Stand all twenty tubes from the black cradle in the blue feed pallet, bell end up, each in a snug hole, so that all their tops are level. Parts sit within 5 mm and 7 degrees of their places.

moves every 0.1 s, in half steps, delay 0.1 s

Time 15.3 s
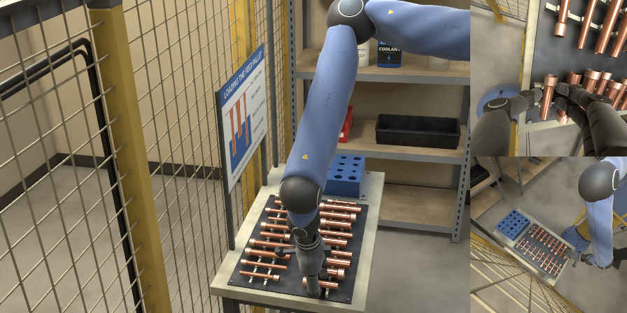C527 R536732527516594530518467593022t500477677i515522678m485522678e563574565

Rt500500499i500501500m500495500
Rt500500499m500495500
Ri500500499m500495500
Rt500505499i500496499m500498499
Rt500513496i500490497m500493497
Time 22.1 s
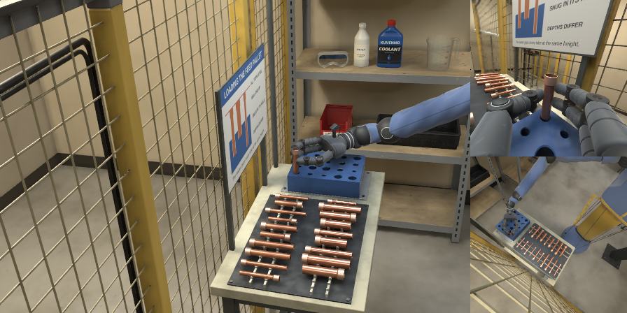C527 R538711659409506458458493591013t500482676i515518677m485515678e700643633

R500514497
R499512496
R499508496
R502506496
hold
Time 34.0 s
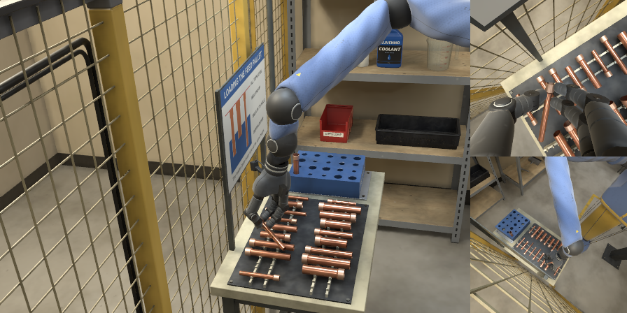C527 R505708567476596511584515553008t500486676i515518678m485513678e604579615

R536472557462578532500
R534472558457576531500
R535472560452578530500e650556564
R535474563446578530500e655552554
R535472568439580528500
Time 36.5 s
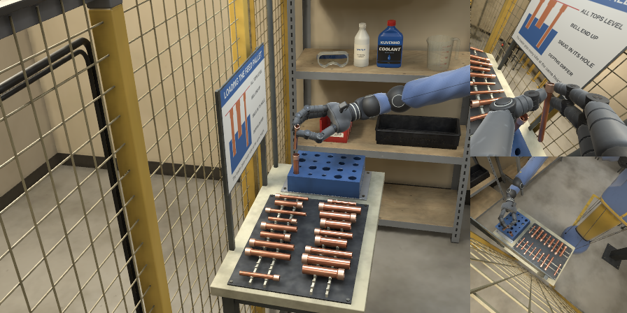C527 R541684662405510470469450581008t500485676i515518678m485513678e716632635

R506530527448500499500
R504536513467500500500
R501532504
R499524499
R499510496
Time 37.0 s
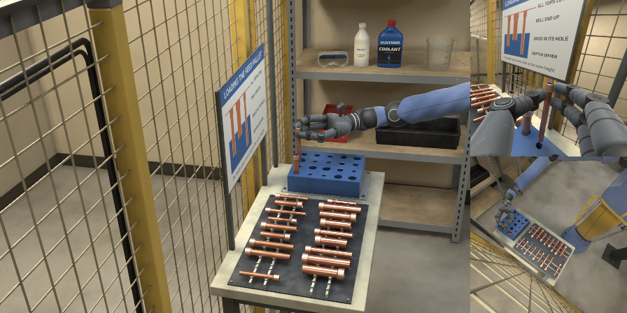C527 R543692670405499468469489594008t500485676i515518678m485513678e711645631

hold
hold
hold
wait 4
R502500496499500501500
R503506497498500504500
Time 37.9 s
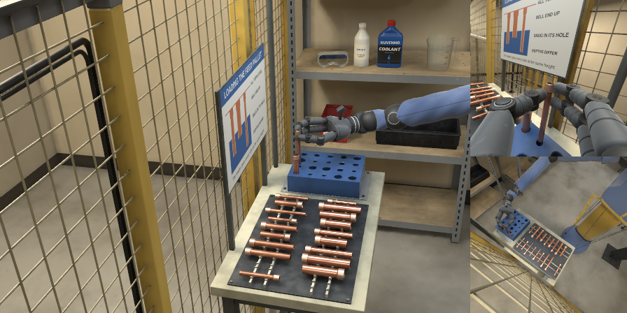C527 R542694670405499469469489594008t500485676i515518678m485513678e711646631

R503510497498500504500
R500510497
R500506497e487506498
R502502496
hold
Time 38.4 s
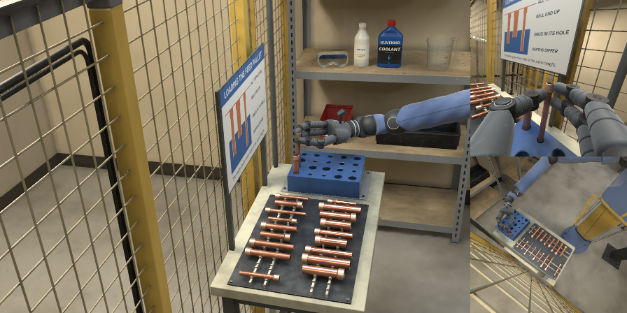C527 R542697670405497469469489595008t500485676i515518678m485513678e709649630

R500498497
hold
hold
R500506497
R502516496
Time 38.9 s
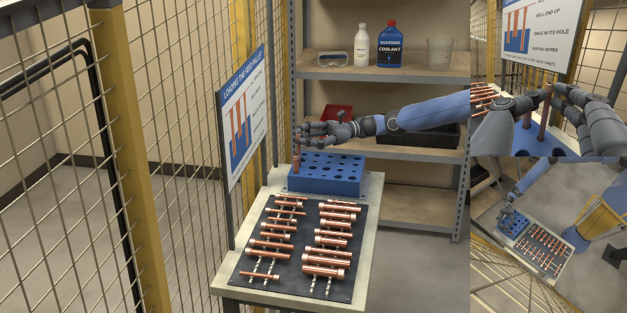C527 R543698670405496469469489595008t500485676i515518678m485513678e709648630

R502528496
R500534497
R499536496
R500532497
R499526496i500486494
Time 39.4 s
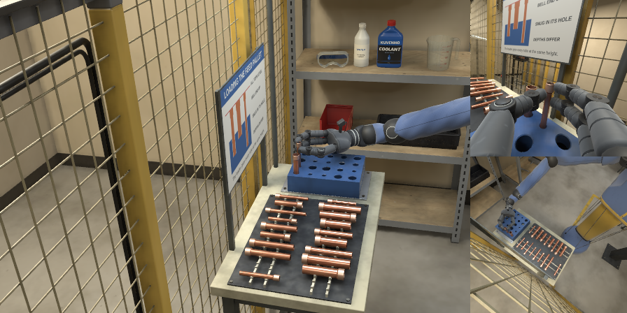C527 R543707670405496469469490595008t500485676i515518678m485513678e706653628

R502520496
R502512496
R501506499
R500502497
hold
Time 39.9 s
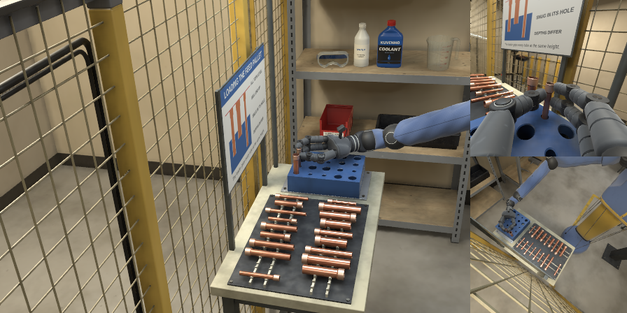C527 R543711670405496469469489595008t500485676i515518677m485513678e704656627

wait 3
Rt500512495i500490496m500489495
Rt500504499i500497499m500496499
Rt500499500i500501500m500501500
Rt500498500i500502500m500502500
Rt500497500i500503500m500503500
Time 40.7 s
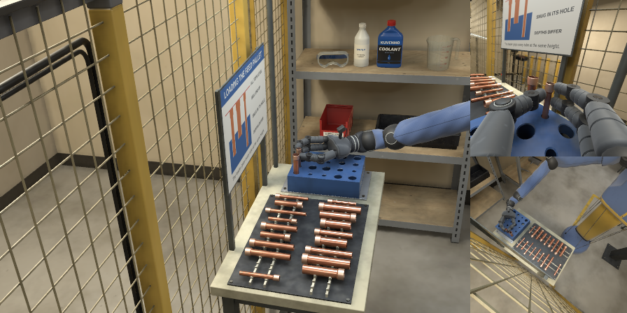C527 R543712670405496469469489595011t500483677i515519678m485515678e704656627

Rt500496500i500504500m500504500
Rt500494500i500505500m500506500
Ri500502500
Ri500499500
Rm500502500
R501496499
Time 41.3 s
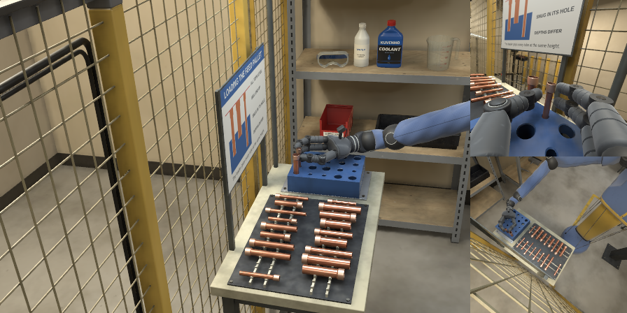C527 R543712670405496469469489595023t500477677i515523678m485521678e704656627

R511494501
R520492504
R528488507
R532484506
R538478503507500499500
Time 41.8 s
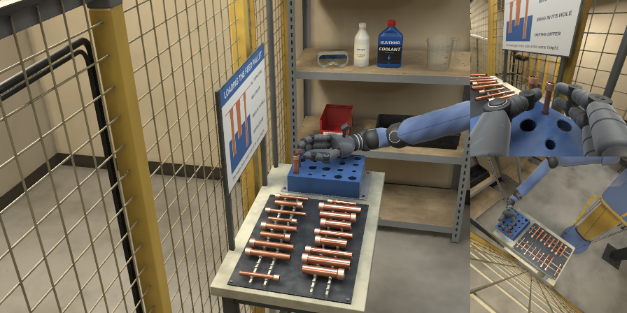C527 R547711672405497469469489595023t500477677i515522678m485522678e707655627

R541476498519498497500e530456516
R540474485539496492500e534426529
R534474466557492489500
R521478451567488488500e537416523
R508482444571482486500e529432514
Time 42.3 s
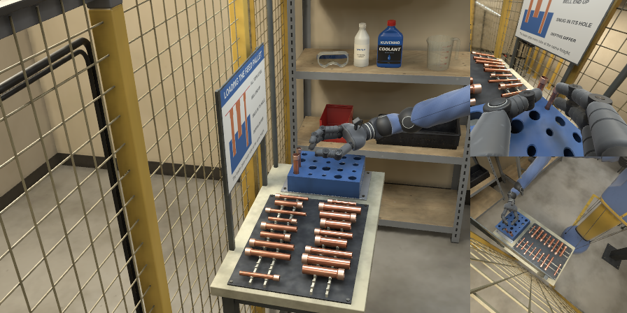C527 R556706668406512468465462586023t500477677i515522678m485522678e718639632

R499486439573478485500e515440513
R492488440572474484500e498446515
R486490437570468485500e481452517
R479492435569464483500e468456518
R471492432569460483500e451462520
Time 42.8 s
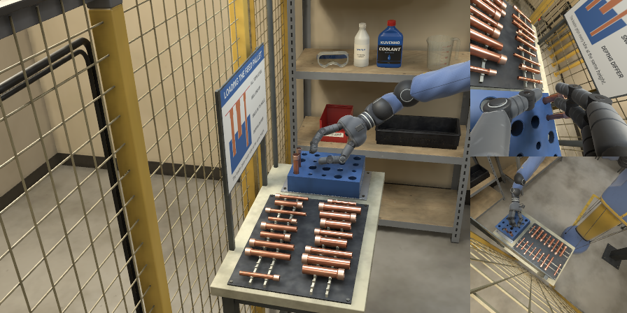C527 R555704652417544467446425537023t500477677i515522678m485522678e722623635

R465494429567454482500e432468521
R458498424569446481500e411472521
R451502420569438478500e383466523
R443504417568432476500
R439506418562428476500
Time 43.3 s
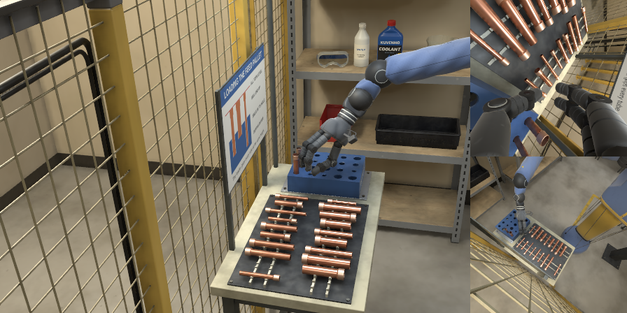C527 R545706633441575471436434461023t500477677i515522678m485522678e705614641

R440510419554428476500
R441512424544430474500
R443516428537432475500e320462480
R445522437529438476500
R450528442524446478500
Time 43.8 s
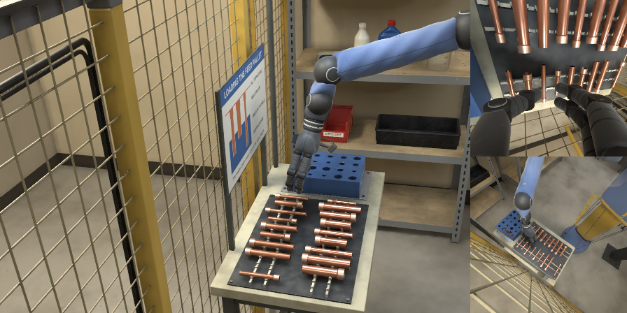C527 R531711614473594480471472408023t500477677i515522678m485522678e663605640

R463534453516458482500
R475538466510474488500
R485536478506488495500
R492532485
R498520491
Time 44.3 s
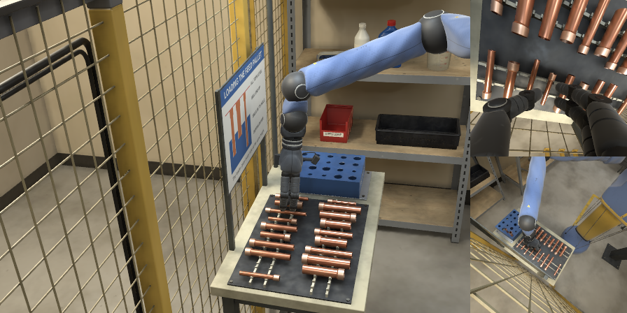C527 R524721606489598485495484401023t500477677i515522678m485522678e637604633

hold
hold
hold
Rt500501500i500503501m500499500
Rt500503500m500493500
hold
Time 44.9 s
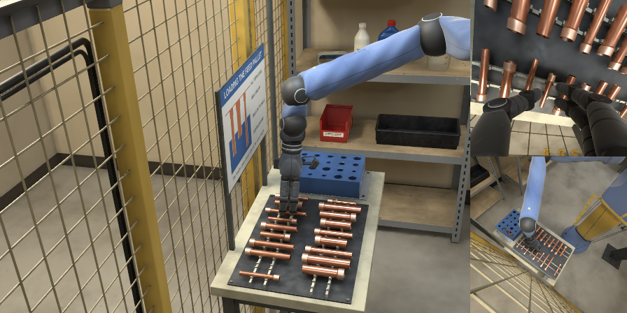C527 R523723605489598485495485401023t500477677i515522678m485522678e635605632

Ri500501500
Rt500501500
hold
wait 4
R499508496
R496520496499500499500
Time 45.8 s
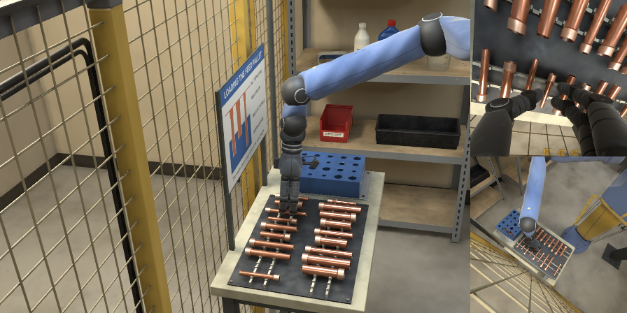C527 R523723605489598485495485401018t500480676i515524678m485515678e636605632

R496526493
R496526493
R499526493
R499522493
R499514493
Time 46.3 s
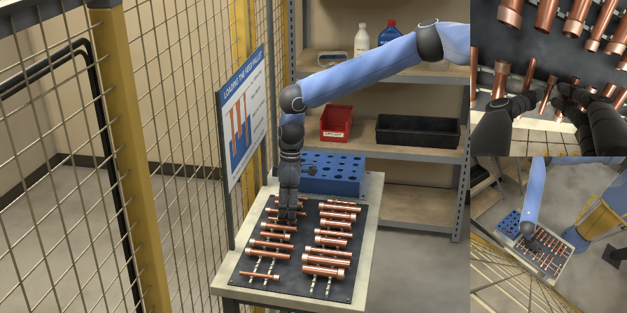C527 R522730604490598484495484401017t500480676i515524678m485515678e633610631

R499508496
Re492502497
R500500497
hold
hold
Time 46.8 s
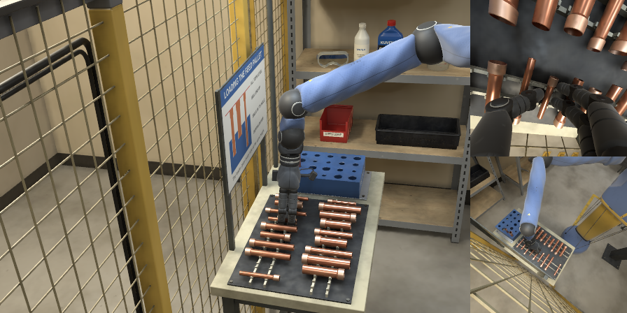C527 R522733604489598484495484401017t500480676i515524678m485515678e632610630

hold
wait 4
Rt500505500i500495500m500495500
hold
Rt500505500i500495500m500495500
Rt500501500i500499500m500499500
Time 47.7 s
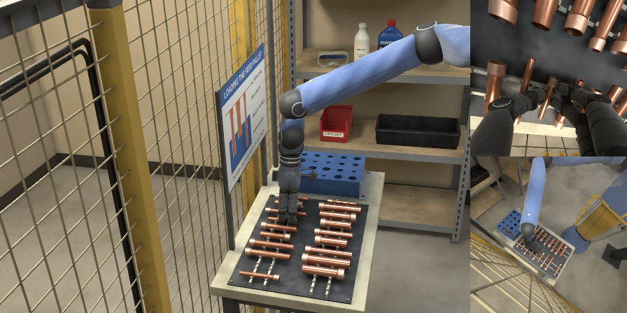C527 R522733604489598484495484401012t500482677i515522679m485512679e632611630

Rt500507497i500494498m500494498
Rt500514494i500489496m500489495
Rt500519491i500485494m500486493
hold
R503490497i500486495m500486494
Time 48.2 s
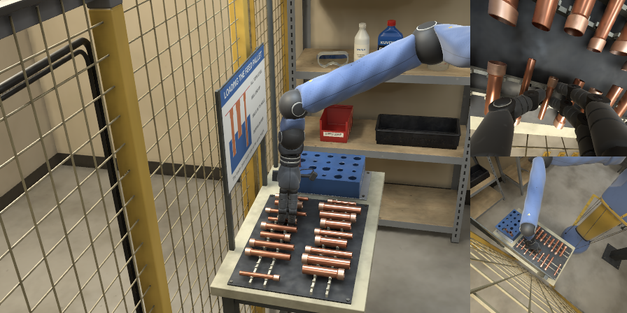C527 R522733604489598484495484401009t500484676i515520678m485510678e632611630

R503480500t500518492
R504466502
R506454503i500488496
R510448508497508503500
R518448516493520507500
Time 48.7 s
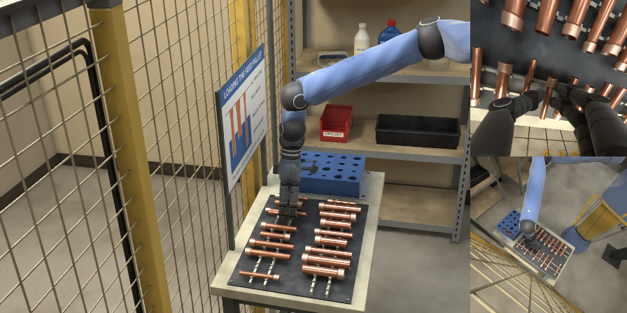C527 R523726605489598484494484401008t500484676i515518677m485511678e634608632

R527452527485536511500
R535454536477552516500e620514534
R543458545467564520500e647524534
R547460552458572522500e660534527
R550464558451576520500
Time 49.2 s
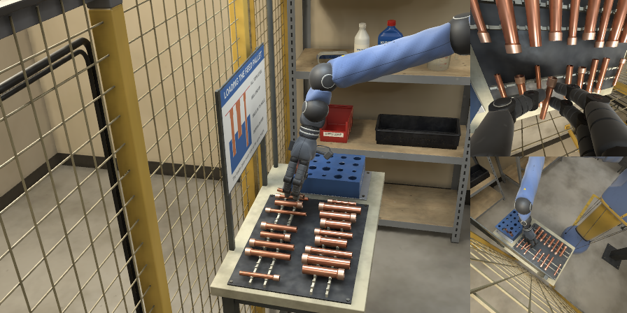C527 R531714614468591475458463417008t500484676i515518677m485511678e660608639

R551466559441578521500
R551470562432578521500
R549474563427570518500e639534487
R544478560426562516500e613526484
R538482557427552515500
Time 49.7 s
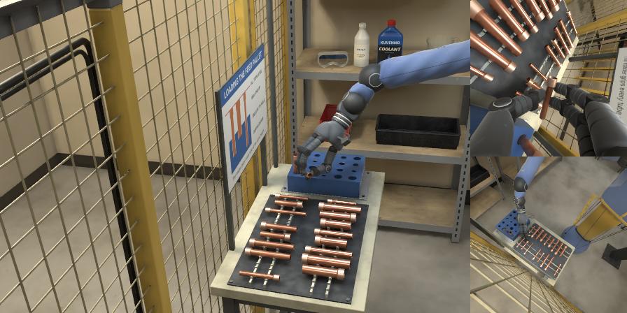C527 R542705630435566463432427490008t500484676i515518677m485511678e700618640

R536486551429544514500
R532488550429540511500
R527490548429534511500
R522492548429528511500
R516498547430524512500
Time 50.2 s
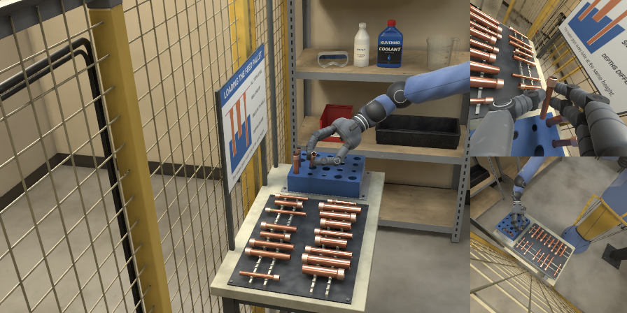C527 R550701644416534458446440559008t500484676i515518677m485511678e719627636

R505502544434518511500
R497510538441514510500e480578478
R489518526459508508500i500489496m500484493
R488524514478506506500
R491526502490504504500
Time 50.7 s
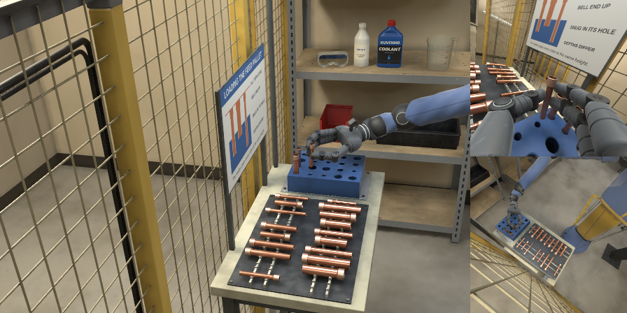C527 R550703655410508458457473586008t500484676i515518677m485511678e718642631

R499520499
hold
hold
hold
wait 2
R499498499494500497500
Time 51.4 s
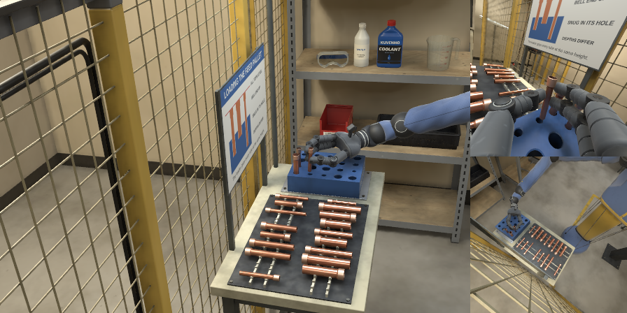C527 R550707655409506459459475588008t500484676i515518677m485511678e716648629

R499500499489500494500
R499502499489500494500
R500504497493500495500
R500506497497500497500
R502508496
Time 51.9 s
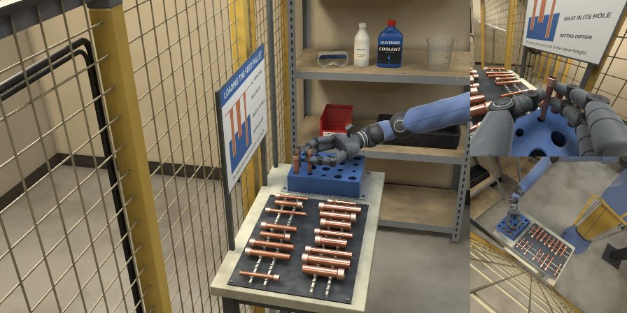C527 R549708656409507459458483589008t500484676i515518677m485511678e715648629

R500512494
R499516496
R500516497
R501512499
R501508499
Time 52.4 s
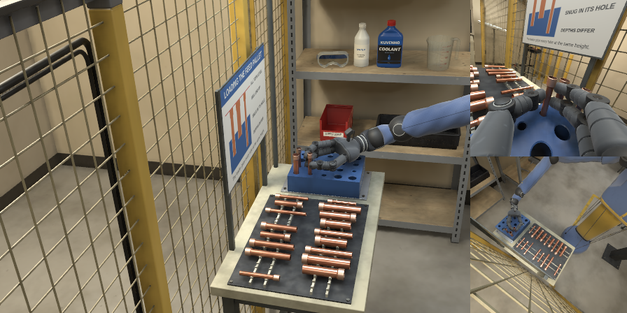C527 R549713656409507459458483589008t500484676i515518677m485511678e713650628

R500504497i500490497
hold
R500498497
hold
hold
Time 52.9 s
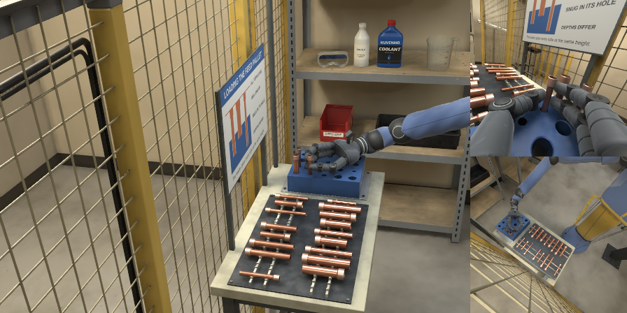C527 R549715656409507459458483589008t500484676i515519678m485511678e713651628

Rt500509496i500495498m500492496
Rt500499500i500499500m500499500
Rt500498500i500502500m500501500
Rt500498500i500503500m500503500
Rt500497500i500504500m500504500
Rt500493500i500508500m500512500
Rt500493500i500505500m500511500
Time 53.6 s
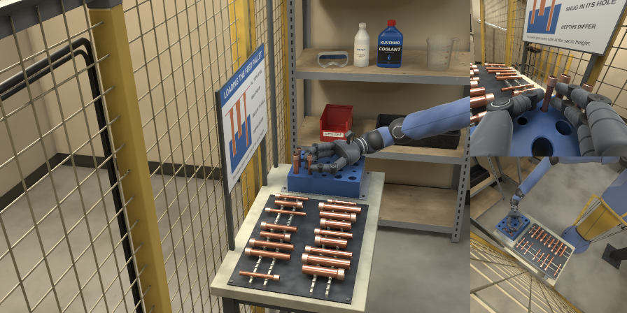C527 R549715656409507459458483589014t500481676i515521678m485514678e713651628

Ri500502500m500508500
Ri500499500
hold
R507496499
R515494505
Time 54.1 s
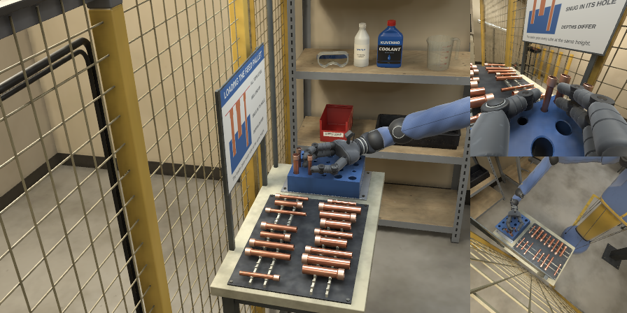C527 R549715656409507459458483589028t500474676i515525678m485524678e713651628

R524490508
R529486511
R534482510504498499500
R539476510513496499500
R542470505527494497500
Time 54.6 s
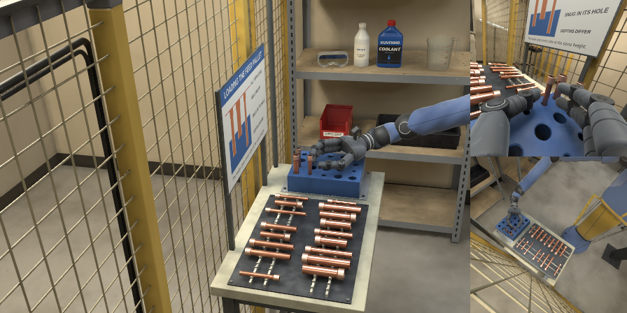C527 R556712659409508458458481589028t500474676i515525678m485524678e717648628

R544470492546488494500
R539472481560482492500
R530478470564476490500e513424520
R522484464564472490500e503438516
R516486461563468489500
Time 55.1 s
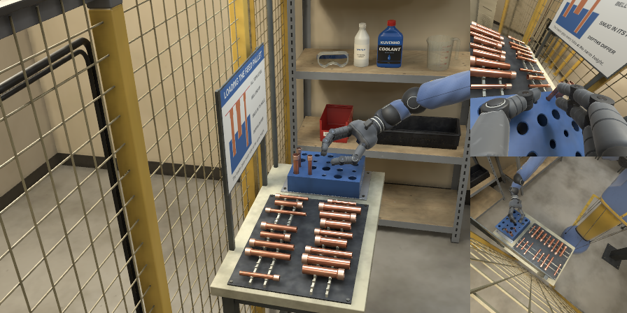C527 R566707655416533456445447565028t500474676i515525678m485524678e726629633

R511486458561462487500
R506490454559460487500
R502492449559454487500
R501494445561446487500
R497496438563438483500
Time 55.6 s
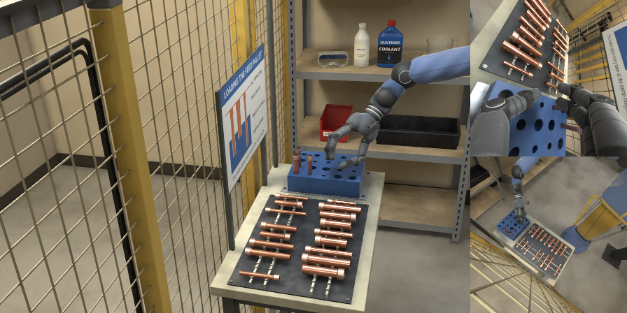C527 R569707644436564457427432507028t500474676i515525678m485524678e723616637

R495502429563428480500
R492506423562418479500e383474523
R490512423552416477500e366474519
R488516430542422475500e358478513
R490520439531432477500e368486506
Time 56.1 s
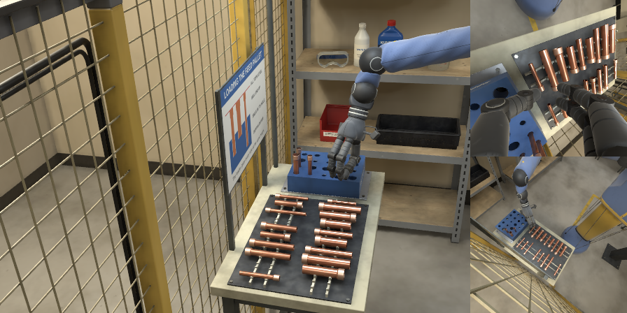C527 R569710626473591468443458429028t500474676i515525678m485524678e701609642

R491524449522446480500e387484500
R493528463515464487500e412480499
R494528473508478490500e435488497
R498528483e465502497
R499524487
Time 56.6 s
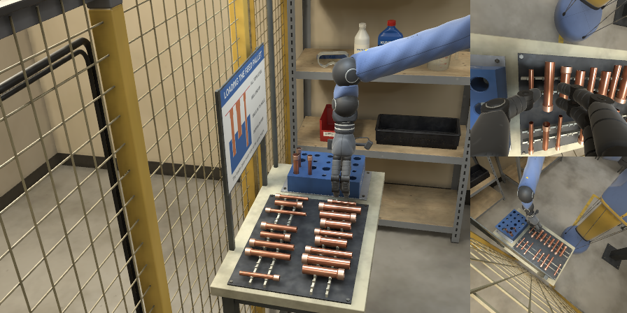C527 R568718617495597476470476408028t500474676i515525678m485524678e677604642

R500514492500500500500
hold
hold
hold
hold
R499508496
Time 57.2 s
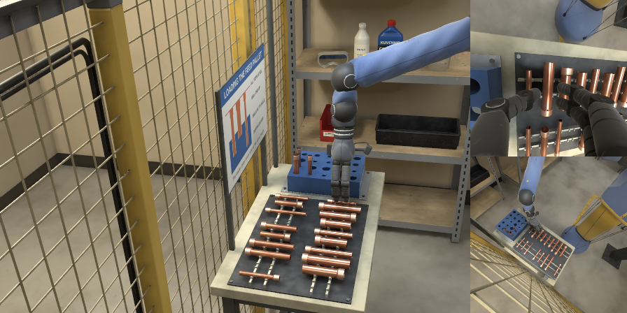C527 R567721616495597476470476408028t500474676i515525678m485524678e674605642

R499520496500502500500
R499528493
R498526491
R499524490
R500520492
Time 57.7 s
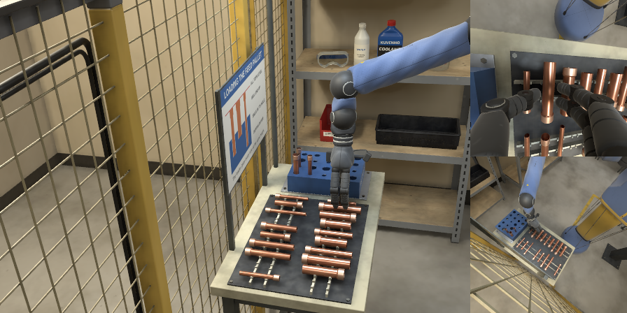C527 R567727615495597476469476408028t500474676i515525678m485524678e673608642

R502516493
R500510494
hold
hold
hold
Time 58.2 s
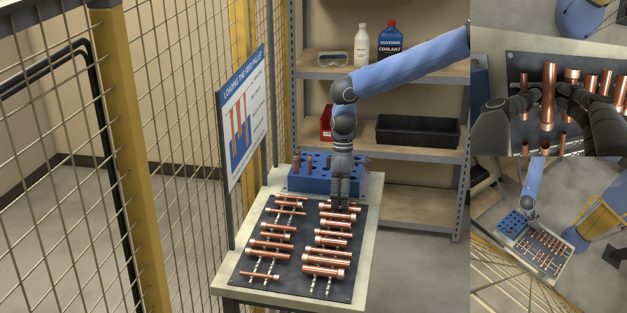C527 R567731614495597476469476408028t500474676i515525678m485524678e672610641

R500498497t500504500i500496500m500495500
hold
Rt500504500i500496500m500495500
Rt500499500i500496500m500499499
R502498496t500501500i500499500m500498499
Rt500509497i500494498m500492497
